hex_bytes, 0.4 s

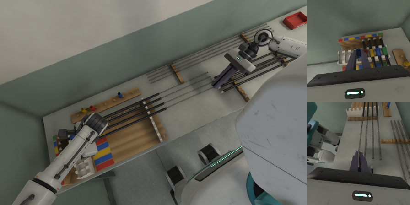R 243 708 372, -59 69 -42, -40 21 89, 6. L -388 681 60, -62 73 -28, -40 0 91, 16. Base. Camera 775, -7 92 38, 100 8 0

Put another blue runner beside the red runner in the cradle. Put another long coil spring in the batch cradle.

A8A7F6A797E47ED813FFF7B88018467F283C7F1E7D800800800
